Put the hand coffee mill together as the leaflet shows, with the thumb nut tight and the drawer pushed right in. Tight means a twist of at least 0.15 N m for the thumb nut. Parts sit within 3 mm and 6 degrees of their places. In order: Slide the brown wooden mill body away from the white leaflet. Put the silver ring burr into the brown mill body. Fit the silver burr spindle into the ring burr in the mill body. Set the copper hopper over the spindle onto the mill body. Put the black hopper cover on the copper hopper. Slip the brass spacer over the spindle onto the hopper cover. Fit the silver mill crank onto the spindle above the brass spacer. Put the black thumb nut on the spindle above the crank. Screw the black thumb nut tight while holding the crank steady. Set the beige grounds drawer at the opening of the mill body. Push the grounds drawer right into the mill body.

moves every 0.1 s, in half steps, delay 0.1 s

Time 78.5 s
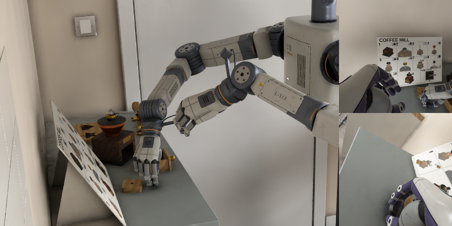C518 R477678638500600500480500402017t515529624i524561626m506561625r490540563l479539557e512607734 L503617600472571564593504536018t515470625i521438626m504437626r488437622l473436609e593607517

R486462523500494500500i499493498r500500497l501501498 L476506607535494511500t500499499i500503499m500502499l500501500
R476444541500490500500t501511497l501501498 L474506608535494514500t500493498i500504498m500502499
R463432561500486500500t501512497i498492498r500500497l500500498 L473506606535494514500t500498500i500499500m500501500
R457426572500482500500l500500498 L474508608533494513500e444590581
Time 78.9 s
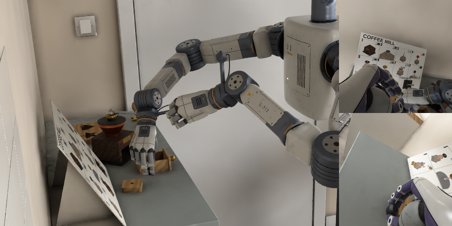C518 R472668646499600500486500401017t515529624i524561626m506561625r490540560l479540554e513603739 L497618623463550578591503540010t515466623i521442625m504440625r488439622l473437609e579624529

R454426577500480500500t502513497m499494498r500501497l500500498 L473510606532494511500i500498501e452588590
R454426577500480500500t502515496i498491497m499493498l500501498 L471514605529496511500e460588602
R454428577501480499500 L469516602525496510500e467580606
R454430577501480499500r499501498l500501499 L467518600522496509500e473566606
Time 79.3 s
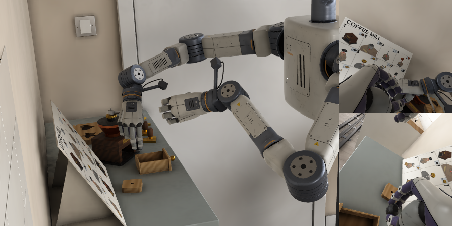C518 R462653662499600500501500400016t515529624i523561626m506560625r490541557l479541552e515598745 L491620645458530586590501544012t515467624i521440626m504440625r488439622l473437609e569642549

R451432580501480499500l500501499 L465520598518496508500e477554605
R450432581500480500500 L463524596513498505500e480544602
R451434580500480500500 L462526592508498503500e480532597
R450438581501480499500 L459528589507498502500e480520594
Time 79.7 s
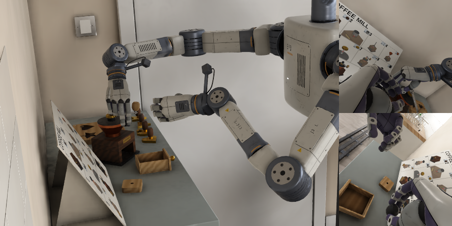C518 R452638679499600499515499401016t516529624i523561626m505560625r490542556l478542551e515593744 L483624666455519588589500545012t515467624i521440626m504440625r488439622l473437609e565651571

R448442583501480499500 L457532586e481512588
R448448583501480499500 L457532583e481504586
R457474569503484500500 L461530573e477494570
R468496551503488500500 L468524562e471480548
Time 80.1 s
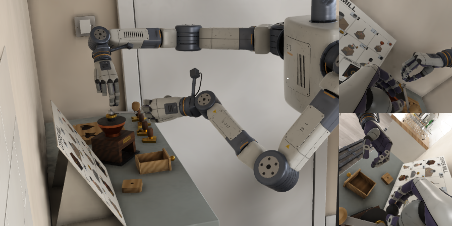C518 R442628696500600499528499404016t516529624i523561626m505560625r490542556l478542551e510587733 L474630684455517588589500545012t515467624i521440626m504440625r488439622l473437609e560652588

R485506528503492500500 L480516535e476482522
R494502508
hold
L500498497
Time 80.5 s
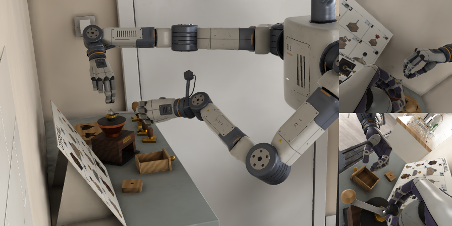C518 R440629700500600500532500405016t516529624i523561626m505560625r490542556l478542551e508586727 L472632688455517588589500546012t515467624i521440626m504440625r488439622l473437609e557650591

hold
hold
R499502499 L497500500
R499502499 L496500498
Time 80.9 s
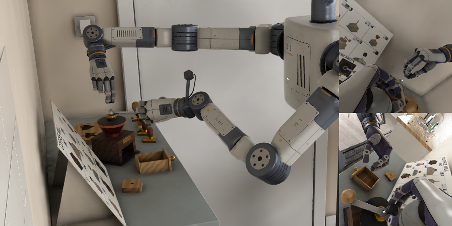C518 R440629700500600500532500405016t516529624i523561626m505560625r490542556l478542551e508586727 L472632688455518588589500546012t515467624i521440626m504440625r488439622l473437609e557649591

hold
hold
Rt500515496r500501500
hold
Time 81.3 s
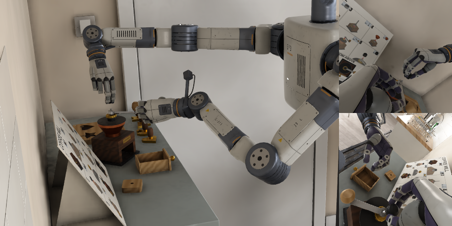C518 R440629699500600500532500405016t515529624i523561626m505560625r490542556l478542551e508586726 L471632688455517588589500546012t515467624i521440626m504440625r488439622l473437609e557649591

R503510500 L495504510e494494505
R504526499 L488510525e484484515
R503534500 L481514539e475474523
R501532501 L480516543e473472527
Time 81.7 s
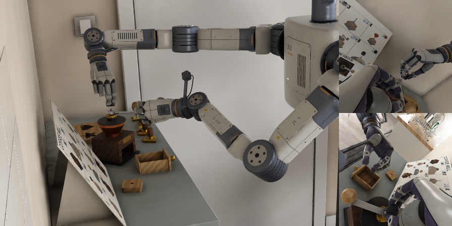C518 R440633699500600500532500405016t515529624i523561626m505560625r490543556l478542551e508588728 L469634692455517588589500546012t515467624i521440626m504440625r488439622l473437609e554646594

R500522500 L478516542e475470529
R500510500 L478516542e475470531
L481514539e476468530
L483514535e478470529
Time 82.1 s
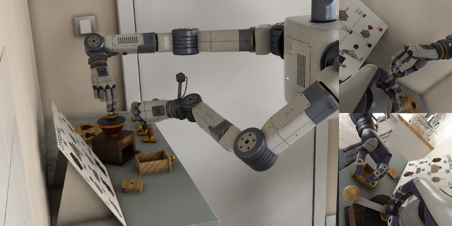C518 R440636699500600500532500405016t515529624i523560626m505560625r490543556l478542551e508590729 L465637701455517588589500546012t515467624i521440626m504440625r488439622l473437609e549640600

L486510526e484476521
Le491488511
L499500501
hold
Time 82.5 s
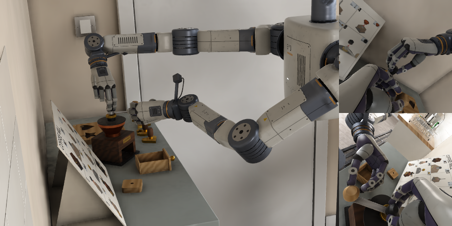C518 R440636699500600500532500405016t515529624i523560626m505560625r490543556l478542551e508590729 L463638704455517588589500546012t515467624i521440626m504440625r488439622l473437609e547637603

hold
R499502501500514500500t502516495i499490497m501493497
R500502503500530500500
R500502503500550500500m500493497
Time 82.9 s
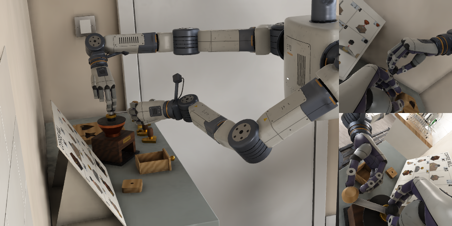C518 R440636699500600500522500403016t514529624i524560626m507560625r490543556l478542551e510590734 L463638704455517588589500546012t515467624i521440626m504440625r488439622l473437609e547637603

R500502503500570500500t502517495
R500502503500588500500e556496606
R500502503500598500500
R501502501499596501500
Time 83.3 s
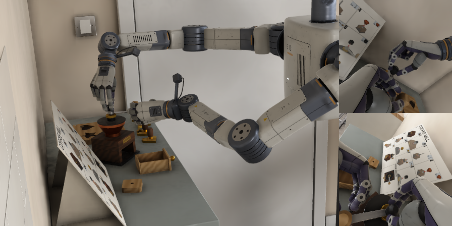C518 R440636700501600501465501406016t514529624i524559626m506560625r490543556l478542551e520590754 L463638704455518588589500546012t515467624i521440626m504440625r488439622l473437609e547637603

R500500500499592501500
R500502500499588501500
R500502500500586500500t504517495e518472519
R501502499500586500500 Lt500499500
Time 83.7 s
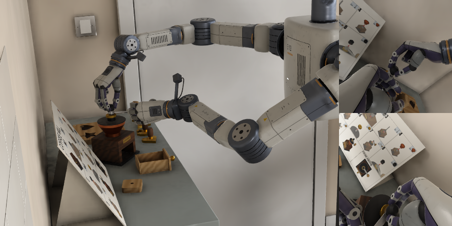C518 R440636700500600499416500446016t514529624i524559626m506560625r490543556l478542551e526586762 L463638704455517588589500546012t515467624i521440626m504440625r488439622l473437609e547637603

R501502499501588499500e491496490
R500502500501592499500
R500502500503600500500
R500500500503602500500
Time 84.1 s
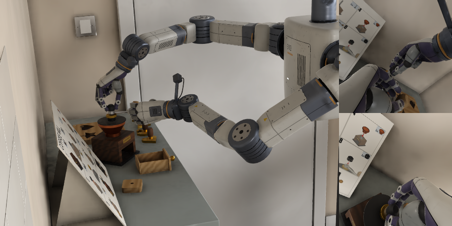C518 R440636700500600499400500509016t515529624i524559626m506560625r490543556l478542551e523585758 L463638704455518588589500546012t515467625i521440626m504440625r488439622l473437609e547637603

R499500499501606499500e453492431
R499502499501606499500e451490420
R500502497501606499500e452486409
R501500499501606499500
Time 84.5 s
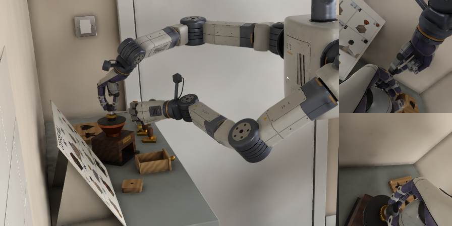C518 R440636700499600499434500575016t515529624i524559626m506560625r490543556l478542551e514583743 L463638704455517588589500546011t515466624i521440626m504440625r488439622l473437609e547637603

R501500499503592497500
R501500499502574496500
R501500499500546497500e486498453
hold
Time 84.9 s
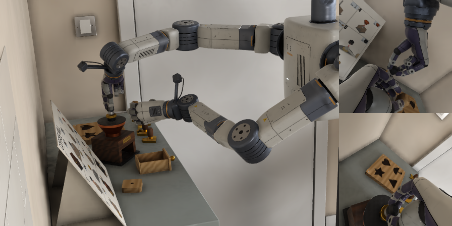C518 R440636700500600500481500598016t515529624i524560626m506560625r490543556l478542551e508584729 L463638704455517588589500546012t515466624i521440626m504440625r488439622l473437609e546637603

hold
Rt504517495i497490496
Rt504516495m500494497
R501500499500498500500t502508498i499495498m500497499
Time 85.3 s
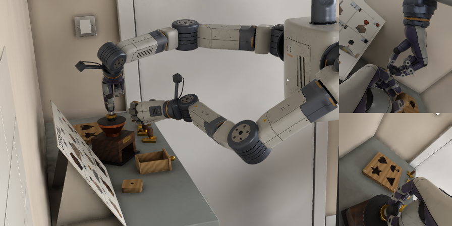C518 R440636700500600500482500598016t516529624i524560626m506560625r490543556l478542551e508584728 L463638704455518588589500546012t515467624i521440626m504440625r488439622l473437609e546638603

R501502499500494500500t499500500i501500500m500501500
R500502500500484500500t499498500i501502500m500503500 Lt499500500
R500502500500472500500t499496500i500504500m500504500
R499500501500446500500t499495500i500508500m500507500r500499502l500499502 Lt500501500
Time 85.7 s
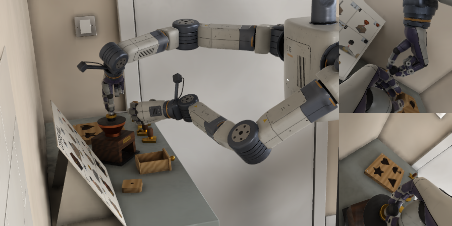C518 R440636699500600500471500596021t515527624i525562626m506563625r490543556l478542551e509583731 L463638704455517588589500546012t515467624i521440626m504440625r488439622l473437609e546638603

R499500501500414500500t500497500i499507500r500497503l501498503 Lt501500500
R501500501500394500500t500501500i499504500m500503500r500498506l501497504e541492592
R501500501500388500500i499500500r500499504l501499505
R501498501497386500500r500500503
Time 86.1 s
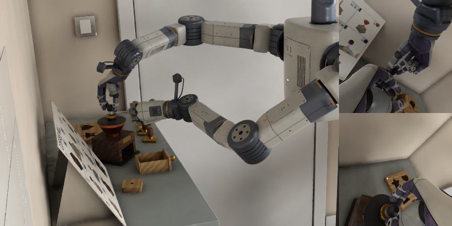C518 R440636700500600501416500554028t515525624i524569626m506568625r490540562l479539556e517582748 L463638704455518588589500546012t515467625i521440626m504440625r488439622l473437609e546637603

R500500500497388500500r500500502l500500503e550510576
R500500500499394501500r500500502
R500498500499404501500r500500502l500500502
R499498501499410501500r500500502
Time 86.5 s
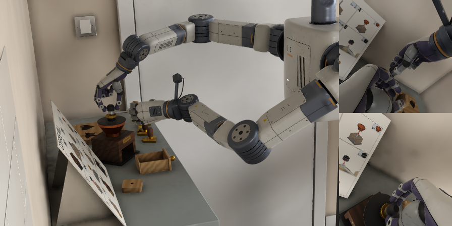C518 R441636699500600501402501481027t515526624i524568626m506568625r490540564l479539559e525585761 L463638704455518588589500546012t515467625i521440626m504440625r488439622l473437609e546638603

R499500501497414500500r500500502
R499502501497416500500e497512497
R497500500497416500500
R497498500499414501500e474536469 Le500500500
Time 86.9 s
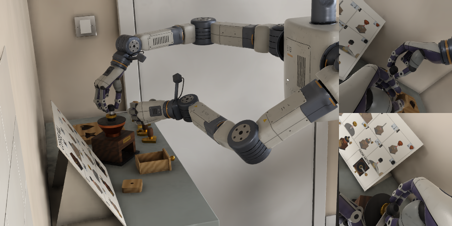C518 R440636700500600500431500428027t515526624i524568626m506568625r490540566l479539560e525588761 L463638704455518588589500546012t515467625i521440626m504440625r488439622l473437609e546638603

R499500499500410500500e467548452
R500504500500404500500
R500502500500400500500
R500500500500406500500
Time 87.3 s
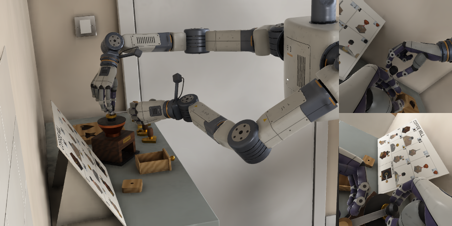C518 R440637700500600500492500400027t515526624i524568626m506568625r490540566l479539560e516595747 L463638705455518588589500546012t515467625i521440626m504440625r488439622l473437609e546637603

R500500497500420500500
R501498499501446499500
R500498500503474500500
R500498503
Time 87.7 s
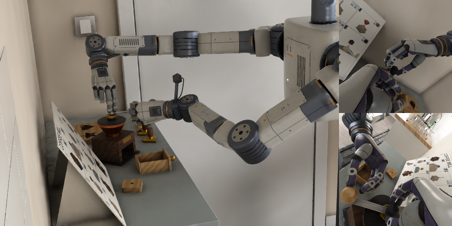C518 R440636699500600499532499405027t515526624i524568626m506568625r490540566l479539560e508592729 L463638704455517588589500546012t515467625i521440626m504440625r488439622l473437609e546637603

hold
hold
Rt500501500i500498500m500499500
R499500499500504500500t500505500i500494500m500490500
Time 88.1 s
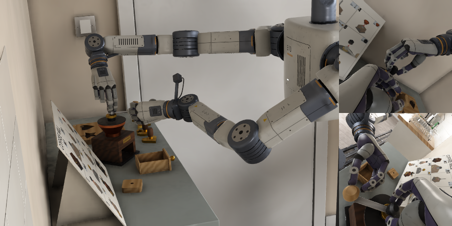C518 R440636700500600500532500405027t515526624i524568626m506568625r490540566l479539560e508592729 L463638704455518588589500546012t515467625i521440626m504440625r488439622l473437609e546637603

R500500500500508500500i500494500
R501500501500512500500t500505500i500494500m500495500
R500500503500516500500t500503499i500497499m500500499e513498535
R499500501500536500500t501510497i499495498m500497498r500501498l500500498
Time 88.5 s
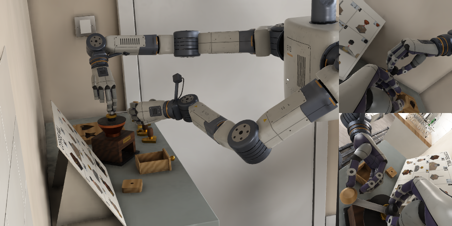C518 R440636700500600500524500403019t515528625i524562626m506562626r490540566l479539560e510592734 L463638704455518588589500546012t515467625i521440626m504440625r488439622l473437609e546638603

R499500501500558500500t502516495i499493497m500494497r500500497
R501500501500582500500r500500497l501500497
R501498501500596500500t503516495i498491497m500493497r500500497 Lt499500500
R500498500499600501500t504516495r500500497l501501498e556486585
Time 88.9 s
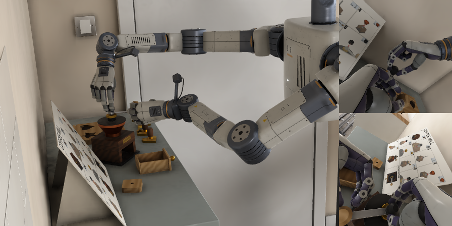C518 R440637700501600501471501404016t514530624i524562625m506561625r490540563l479539557e519594752 L463638704455518588589500546012t515467625i521440626m504440625r488439622l473437609e546638603

R499498499499594501500r500500497l501501498
R500498497499590501500r500500497l500500498
R500498497499586501500l500500498
R500498500500586503500r500501497l500500498
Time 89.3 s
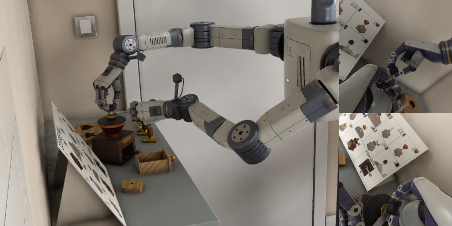C518 R440637700501600500419501442016t514531624i524562625m506561625r490540559l479540554e526590762 L463638704455517588589500546012t515467625i521440626m504440625r488439622l473437609e546638603

R500498500500590500500
R499498499500594500500l500501498
R499498499500600500500 Lt501500500
R499498499501604501500t504516495r500501499
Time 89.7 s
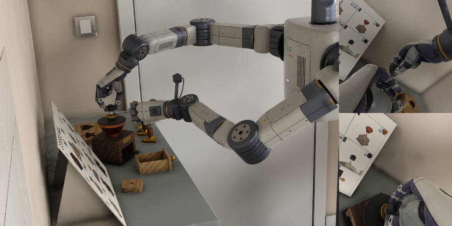C518 R440637700500600499400500505016t514531624i524562625m506561625r490541557l478541552e524588759 L463638704455518588589500546012t515467625i521440626m504440625r488439622l473437609e546638603

R499498499501606499500
R499498499501608499500e447492416
R499498499501610499500r499501499l500501499
R501498499501608499500
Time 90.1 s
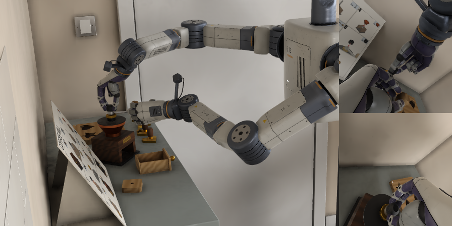C518 R440637700499600499431500573016t514531624i524563625m506561625r490542556l478541551e514587744 L463639704455518588589500546012t515467625i521440626m504440625r488439622l473437609e546639602

R501498499501596499500
R501498499501578499500
R503498497500548497500 Lt499500500
R504500499500520497500
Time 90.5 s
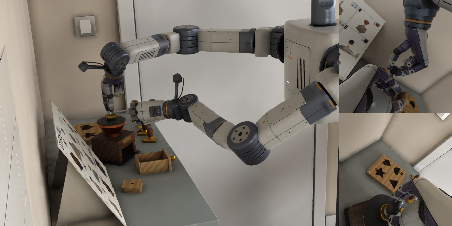C518 R440636699499600500480500598016t514531624i524563625m506561625r490542556l478542551e508589729 L463638704455517588589500546012t515467625i521440626m504440625r488439622l473437609e546638602

Lt499499499
hold
R500498500
Re499494499
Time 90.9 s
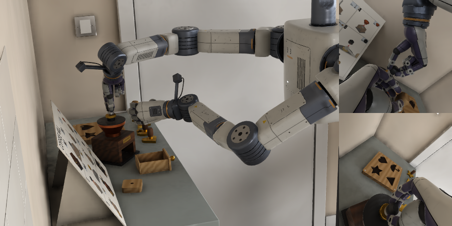C518 R440637700500600500482500598016t515531624i524563625m506561625r490542556l478542551e508589729 L463638704455518588589500546012t514467624i521440626m504440625r488439622l473437609e546638602

L500500500
Rt505516495r500501500 Lt501500500
Rt503511497i499493498m499495498
R500500500500496500500t501503499i500498499m500499499r500500499 Lt501500501
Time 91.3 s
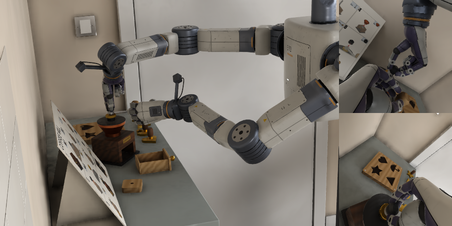C518 R440637700500600500482500598016t516531624i524563625m506561625r490543556l478542551e508588729 L463638704455518588589500546012t515466624i521440626m504440625r488439622l473437609e546638603

R499500499500490500500t499499500i500501500m500501500r500499500
R500498500500478500500t499497500i500503500m501504500
R500498500500460500500t500497500i499503500m500504500
R500500503500430500500e523488563
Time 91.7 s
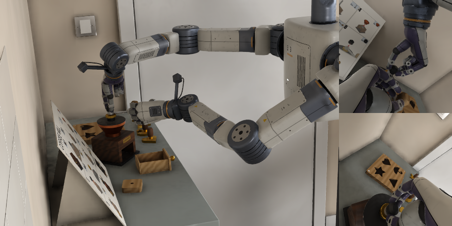C518 R440636699500600500466500594022t515528624i524566625m507564625r490542556l478542551e510588733 L463638704455517588589500546011t515466625i521440626m504440625r488439622l473437609e546638603

R500500500500404500500t500499500
R501500501500390500500i500501500m500502500r500500502l500499501
R501498501499386501500r500498503l500498504
R501500501499384501500r500499505l501497504e554504586
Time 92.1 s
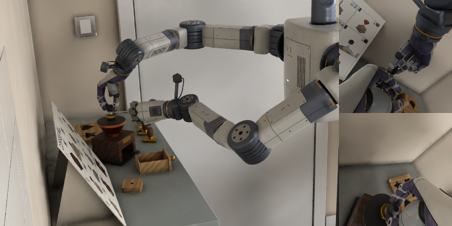C518 R440636700500600500411500546025t515527624i523567625m506567625r490541557l478541552e518588751 L463638704455518588589500546011t515466625i521440626m504440625r488439622l473437609e546638603

R500500500499390501500t500499500l501499505
R500500500497396500500r500500502e539500548 Le500498500
R500500500497404500500m500501501r500501504l500500503
R499498501499410501500
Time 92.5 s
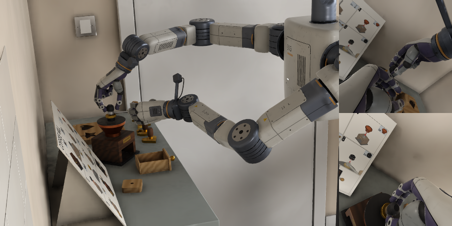C518 R441637699501600501404501472026t515526624i523567625m506567625r490541562l478540557e526588761 L463638704455518588589500546011t515466625i521440626m504440625r488439622l473437609e546637603

R499500501499414501500l500500502
R499500501497416500500r500500502
R497500500497414500500r500499501l501500501
R499500499500410500500r500499501e465528456
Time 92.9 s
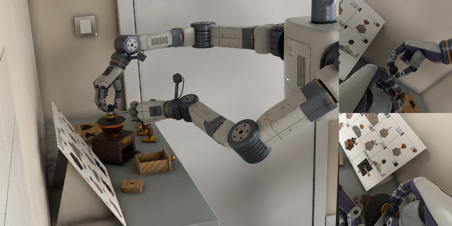C518 R440636700500600500438500422027t515526624i523567625m506568626r490541565l478540559e524592760 L463638704455518588589500546011t515466625i521440626m504440625r488439622l473437609e546637603

R499502499500408500500r500499501
R500502500500404500500
R500500500500402500500
R501500499500414500500
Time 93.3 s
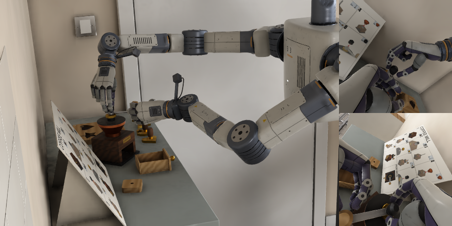C518 R440637700500600500501500400027t515526624i523567625m506568626r490540566l479539559e514595744 L463638705455518587589500546011t515466625i521440626m504440625r488439622l473437609e546638603

R500500497500432500500
R500500500501462499500
hold
hold
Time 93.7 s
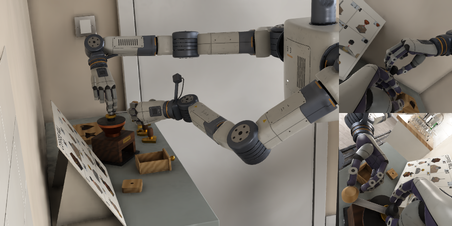C518 R440637699500600499532499405027t515526624i523568625m506568626r490540566l479539559e508592728 L463638704455517588589500546011t515466625i521440626m504440625r488439622l473437609e546638603

hold
hold
hold
R501498499
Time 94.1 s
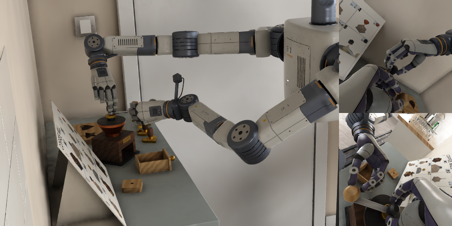C518 R440637700500600500532500405027t515526624i523567625m506568626r490540566l479539559e508592728 L463638704455517588589500546011t515466625i521440626m504440625r488439622l473437609e546638603

hold
hold
R499500501
hold
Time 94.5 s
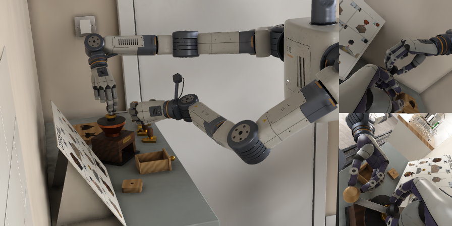C518 R440636700500600500532500405027t515526624i523568625m506568626r490540566l479539559e508592728 L463638704455518588589500546011t515466625i521440626m504440625r488439622l473437609e546638603

Rt500507501i500495500m500494500
R500500500500504500500t500510501
R500500500500508500500t500505500i500495500m500494500
R500500500500512500500t500500499i500495500m500499499e510500529
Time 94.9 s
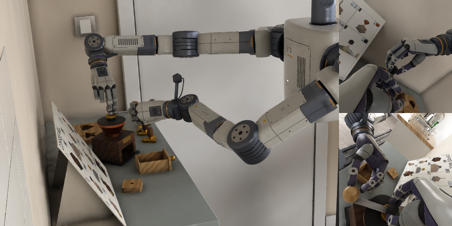C518 R440636700500600500529500404019t515530625i523563626m506565626r490540566l479539559e509592730 L463638704455517588589500546011t515466625i521440626m504440625r488439622l473437609e546638603

R500500500501520501500t501507498i500497499m500495498
R499500501501540501500t502516496i500496498m500493497r500500497l500500498
R500500500499562501500t502521494i499495498m499492497
R501500501499586501500i499493498m499491497r500500497l501500497
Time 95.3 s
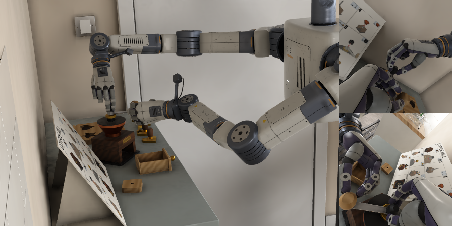C518 R440636699500600501502501400016t514532625i524562625m506564626r490540564l479539558e514594743 L463638704455518588589500546011t515466625i521440626m504440625r488439622l473437609e546638603

R501498501499600501500t503519494m499490496r500500497e559498600
R500498500499600501500i498492497r500500497l501501498
R501498499499592501500r500500497l500500498
R500500497499588501500r500500497l500500498
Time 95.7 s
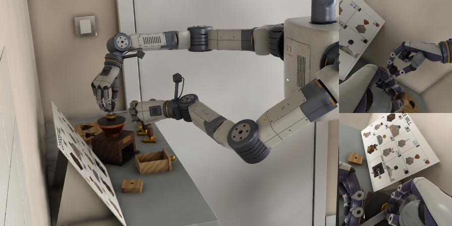C518 R440636700500600501438501422015t514532625i524562625m505563626r490540561l479540555e524593760 L463638705455518588589500546012t515467625i521440626m504440625r488439622l473437609e546637603

R499498499499586501500
R500498500500588500500r500501497l500501498 Lt499500500
R500498500500592500500 Lt499500499
R499500499500596500500
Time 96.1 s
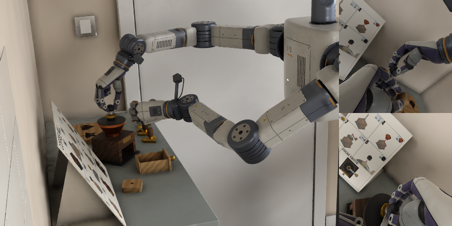C518 R440636700500600500403500474015t514532625i524562625m505563626r490541558l479541553e526590762 L463638704455518588589500546012t515467625i521440626m504440625r488439622l473437609e546637603

R499500499500602500500r500501499l500501498
R499498499500608500500e457488442
R499498499500610500500
R499498499501608499500i499491497r499501499 Lt501500500
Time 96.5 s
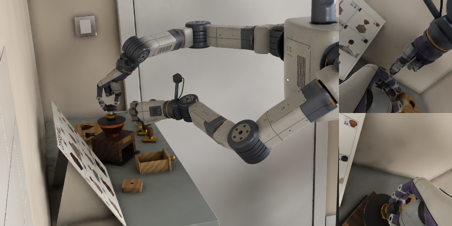C518 R440636700499600499411500546015t514532624i524562625m505563626r490542557l478541551e518588752 L463638704455518588589500546012t514467624i521440626m504440625r488439622l473437609e546638603

R500500500501608499500
R500500500501604499500e455502406
R503500500503592497500 Lt500499501
R504498499502572496500e475492428 Le499498499
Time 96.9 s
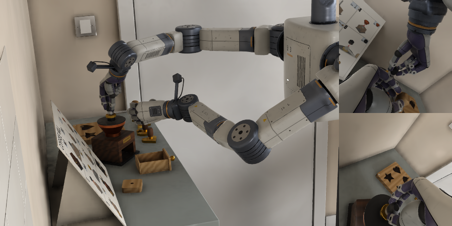C518 R440636700499600500464500593015t514533624i524562625m505563626r490542556l478542551e510589734 L463638704455517588589500546012t515467624i521440626m504440625r488439622l473437609e546637603

R503500500500542497500
hold
hold
R501498499 Lt500499499
